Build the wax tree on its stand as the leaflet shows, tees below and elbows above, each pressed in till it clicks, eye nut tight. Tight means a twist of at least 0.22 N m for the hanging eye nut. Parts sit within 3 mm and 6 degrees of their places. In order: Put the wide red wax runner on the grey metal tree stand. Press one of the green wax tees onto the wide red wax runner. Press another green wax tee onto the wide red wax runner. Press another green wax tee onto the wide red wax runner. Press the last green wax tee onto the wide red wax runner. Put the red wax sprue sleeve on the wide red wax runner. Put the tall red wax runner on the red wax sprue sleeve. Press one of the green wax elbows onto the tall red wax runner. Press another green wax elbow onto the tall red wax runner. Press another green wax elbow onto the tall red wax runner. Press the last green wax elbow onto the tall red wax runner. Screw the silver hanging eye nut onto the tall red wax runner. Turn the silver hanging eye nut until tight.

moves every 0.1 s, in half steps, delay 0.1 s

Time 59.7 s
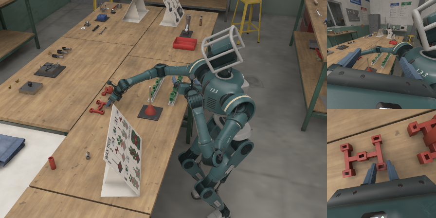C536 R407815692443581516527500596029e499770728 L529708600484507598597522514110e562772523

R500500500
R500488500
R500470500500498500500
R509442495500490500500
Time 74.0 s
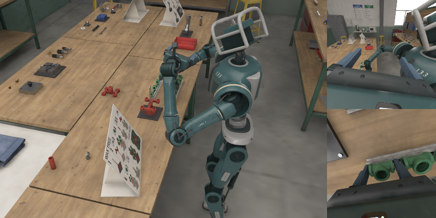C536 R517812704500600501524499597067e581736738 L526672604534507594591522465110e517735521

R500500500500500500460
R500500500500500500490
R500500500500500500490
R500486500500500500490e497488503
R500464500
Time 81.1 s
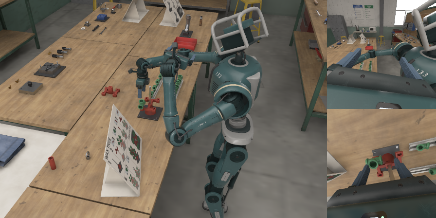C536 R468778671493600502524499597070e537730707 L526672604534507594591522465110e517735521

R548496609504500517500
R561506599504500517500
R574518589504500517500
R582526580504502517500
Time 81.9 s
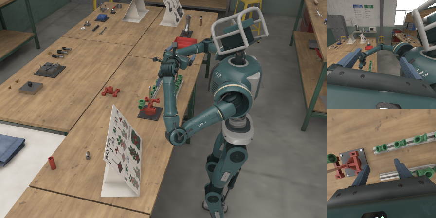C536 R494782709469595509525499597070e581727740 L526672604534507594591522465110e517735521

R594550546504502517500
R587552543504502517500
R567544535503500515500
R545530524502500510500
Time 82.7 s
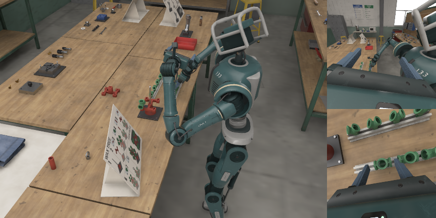C536 R524798723452587513525499597070e610712743 L526672604534507594591522465110e517735521

hold
hold
R496514502
R493530505499498502500
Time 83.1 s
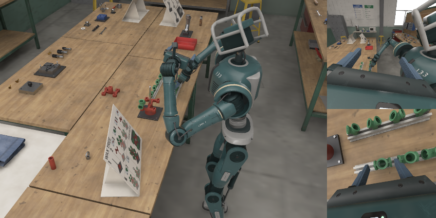C536 R524798724452586513525499597070e609712743 L526672604534507594591522465110e517735521

R492542504
R490544502500498500500
R490542502
R493534502
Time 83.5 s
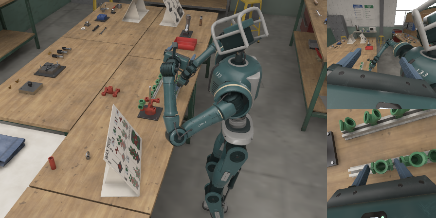C536 R522807724451586512524500597070e606717744 L526672604534507594591522465110e517735521

R497520500
hold
hold
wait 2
R500500500500500500460
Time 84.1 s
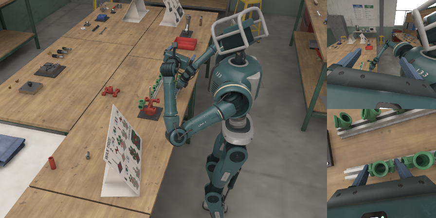C536 R521811724451586512524500597070e604720743 L526672604534507594591522465110e517735521

R500500500500500500460
R500500500500500500460
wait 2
R500500500500500500460
R500500500500500500490
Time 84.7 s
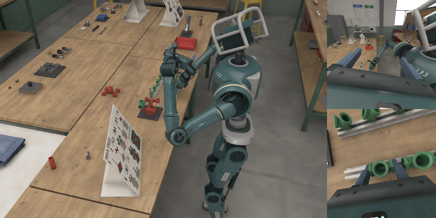C536 R521811724451586512524500597059e604720743 L526672604534507594591522465110e517735521

R500500500500500500490
R500488500500500500490
R500468500
R494450492
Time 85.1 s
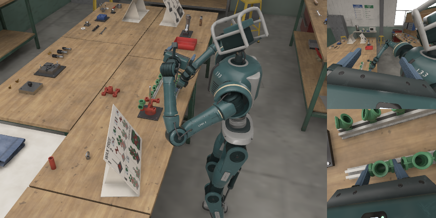C536 R521809724451586512524500597058e604719743 L526672604534507594591522465110e517735521

R483436476
R468432453
R452440432
R442452416
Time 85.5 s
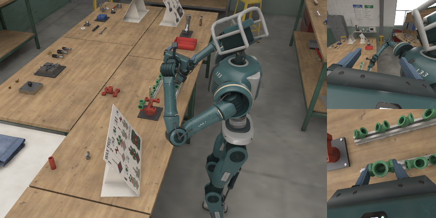C536 R516795717451586512524500597058e605717744 L526672604534507594591522465110e517735521

R439464411500498500500e416550488
R435476408
R434486407
R440498409
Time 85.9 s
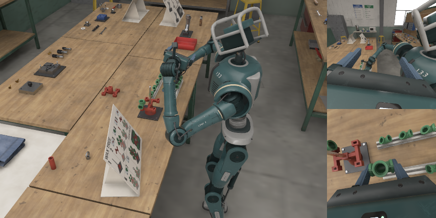C536 R502788697451586512523500597058e588728741 L526672604534508594591522465110e517735521

R447506420
R460510441
R480508468
R493502489
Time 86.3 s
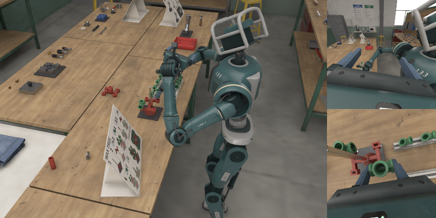C536 R492789682451586512523500597058e569739732 L526672604534507594591522465110e517735521

hold
R500500500
hold
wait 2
R500510497
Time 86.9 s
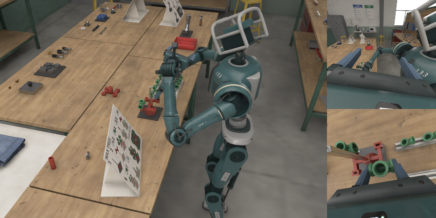C536 R491789682451586512523500597058e568739731 L526672604534507594591522465110e517735521

R499516494
R501516496
R501512498
R500510500
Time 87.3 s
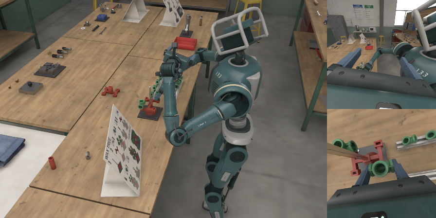C536 R491792681451586512523500597058e568741731 L526672604534507594591522465110e517735521

R500508500
R500510500
R500510500
R500506500
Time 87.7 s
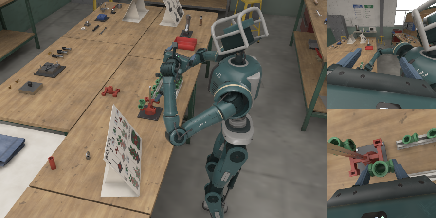C536 R491795681451586512523500597058e568741731 L526672604534507594591522465110e517735521

R500502500
hold
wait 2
R500508500498500506500
R502516501493500512500
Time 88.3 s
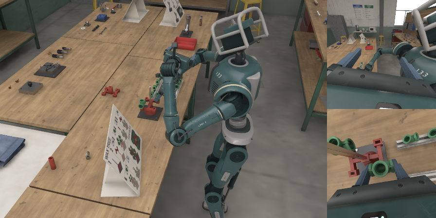C536 R491795681451586512523500597058e568742730 L526672604534507594591522465110e517735521

R502524501491500511500
R502532501495498506500e513504503
R502534501
R500534500
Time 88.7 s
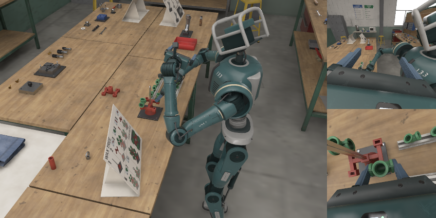C536 R492796681443582508523507597058e573742732 L527672604534507594591522465110e517735521

hold
R500532500
R498518499504500493500
R498504499505500488500
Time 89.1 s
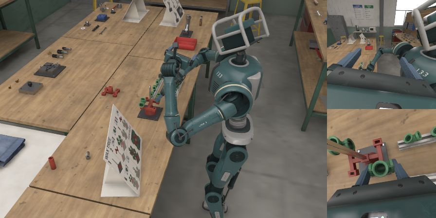C536 R492796681442581508523507597058e573742733 L527672604534507594591522465110e517736521

R497494497507498485500
R497488497510498485500
R498488499506500489500
hold
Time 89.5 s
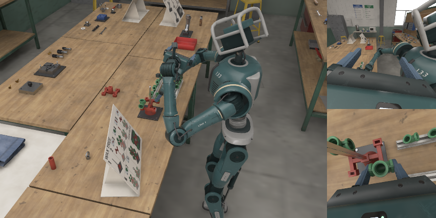C536 R491795681451586512523499597058e568741731 L526672604534507594591522465110e517735521

hold
hold
hold
R500506500499500502512
R500512500
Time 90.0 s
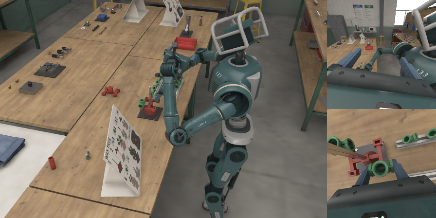C536 R491794681452587512523499597058e568741731 L526672604534507594591522465110e517735521

R500510500
hold
hold
R503496500
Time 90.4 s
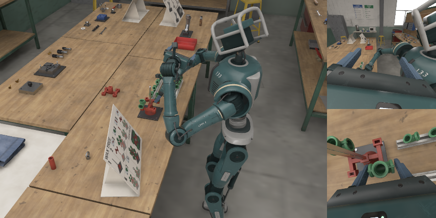C536 R491796681451586512523500597070e568742730 L526672604534507594591522465110e517735521

R510478498
R518456497
R527442502501500496500
R535440511499500492500
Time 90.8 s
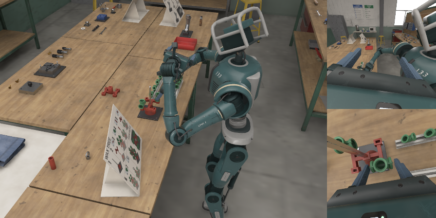C536 R494789680451587512523500597070e569740732 L526672604534507594591522465110e517735521

R547450544496500486500
R557464575495500481500
R559484598495500478500
R556502608493500476500
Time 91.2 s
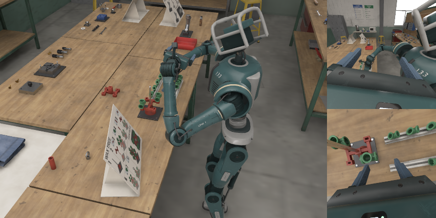C536 R505780692462592509523500597070e578731738 L526672604534507594591522465110e517735521

R553516616495502475500
R548526615495502475500
R545536612493500476500
R542544610493500476500
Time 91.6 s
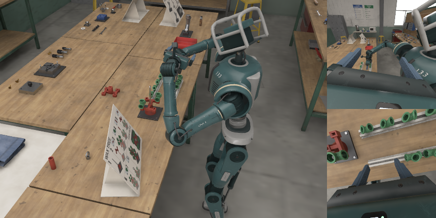C536 R515783714477597506524500597070e595721743 L526672604534507594591522465110e517735521

R539550607495502478500
R537554600495502478500
R531548579497500482500
R521536551497500487500
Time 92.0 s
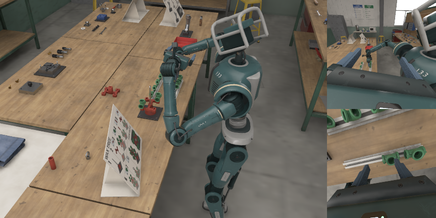C536 R525794737494600501525500597070e600719744 L526672604534507594591522465110e517735521

R511520524
hold
hold
hold
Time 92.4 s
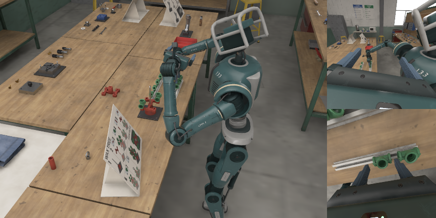C536 R528799744500600500525500597070e599720744 L526672604534507594591522465110e517735521

R499500502
hold
hold
hold
R502514501
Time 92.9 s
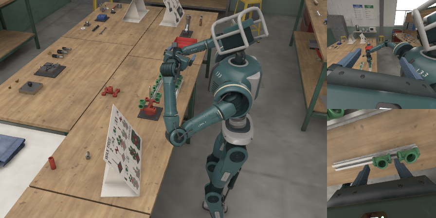C536 R528799745500600500525500597070e599720744 L526672604534507594591522465110e517735521

R503530503503498500500
R504542501
R503546500
R500542500e488508498
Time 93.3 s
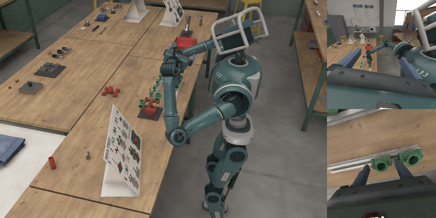C536 R528804745500600501524499597070e598722743 L526672604534507594591522465110e517735521

R500534500
R499518502
hold
hold
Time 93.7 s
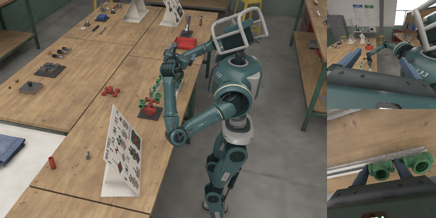C536 R528811745500600501524499597070e596724743 L526672604534507594591522465110e517735521

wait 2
R500500500500500500460
R500500500500500500460
R500500500500500500460
R500500500500500500460
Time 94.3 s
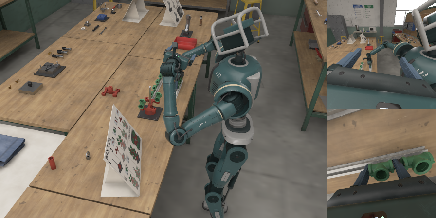C536 R528811745500600501524499597060e596724743 L526672604534507594591522465110e517735521

R500500500500500500490
R500500500500500500490
R500488500500500500490
R500466500
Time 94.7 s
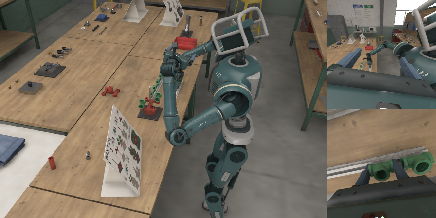C536 R528811745500600501524499597058e596724743 L526672604534507594591522465110e517735521

R489448491
R475438477
R454440455
R433448437
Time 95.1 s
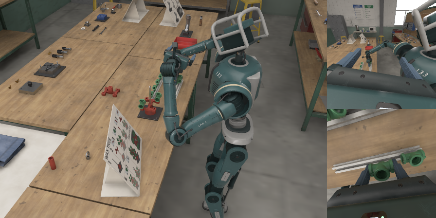C536 R524800741500600501524499597058e597722743 L526672604534507594591522465110e517735521

R420460427
R416468423
R414476422
R413482421
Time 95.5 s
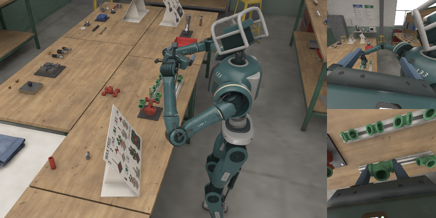C536 R509792727500600501524499597058e582727740 L526672604534507594591522465110e517735521

R414486419
R415490417
R418494414e412506443
R423498411
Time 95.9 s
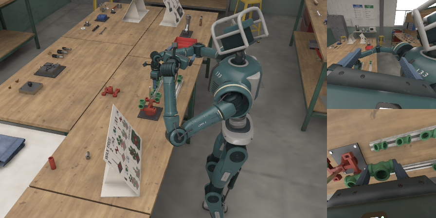C536 R488788707500600501524499597058e562732731 L526672604534508594591522465110e517735521

R433504409
R450510413
R468510432
R485504462
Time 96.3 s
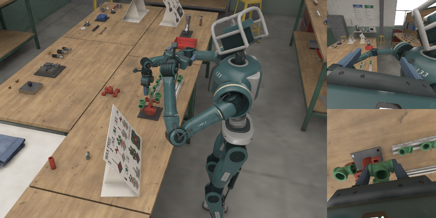C536 R474790688500600501524499597058e545733717 L526672604534507594591522465110e517735521

R496502486499498502500
hold
hold
hold
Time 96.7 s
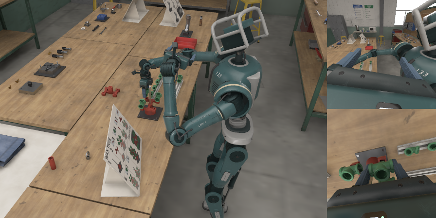C536 R473790685500600501523499597058e543734714 L526672604534507594591522465110e517735521

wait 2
R502508501
R503514503501500498500
R503514503
R503512500
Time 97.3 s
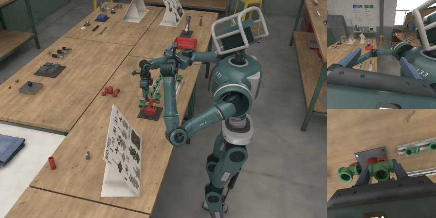C536 R474792685500600501523499597058e543735714 L526672604534507594591522465110e517735521

R502510501
R500510500
R500510500
R500510500
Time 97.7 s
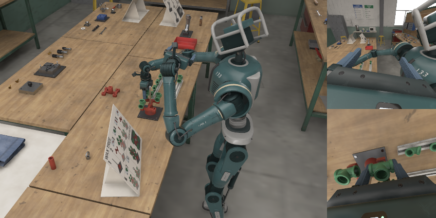C536 R474794685500600501523499597058e543736713 L526672604534507594591522465110e517735521

hold
hold
hold
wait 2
R499508502493500496500
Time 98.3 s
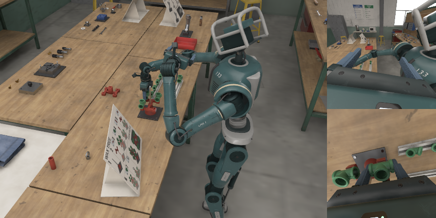C536 R474795685500600501523499597058e543736713 L526672604534507594591522465110e517735521

R499516502488500493500
R500524503488500493500
R502528501494500495500
R502530501497500497500
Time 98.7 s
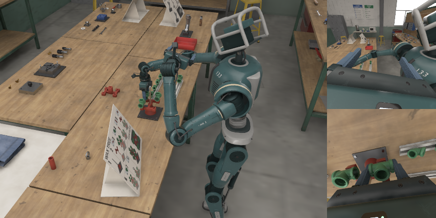C536 R474797686504600494523505597058e543737712 L527672604534507594591522465110e517735521

R502532501
R502532501
R502528501503500500500
R503516500506500502500
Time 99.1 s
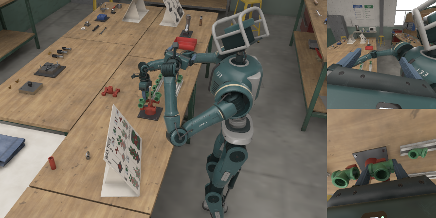C536 R473797686505600492523507597058e542737711 L527672604534507594591522465110e517735521

R503500500509500505500
R503490500513500506500
R503482497514500509500
R503484497508500506500
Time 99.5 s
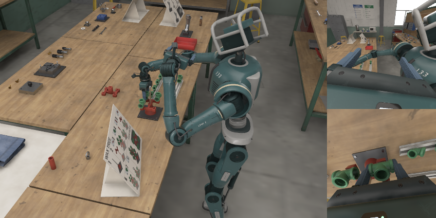C536 R474796686503600497523502597058e543737713 L526672604534507594591522465110e517735521

hold
hold
hold
hold
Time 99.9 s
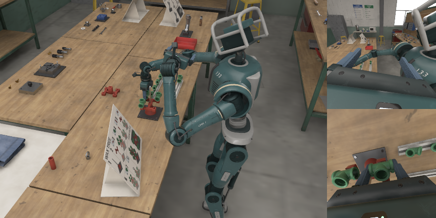C536 R474795686500600501523499597058e544736714 L526672604534507594591522465110e517735521

R500506500500500500512
R500510500
R502508501
hold
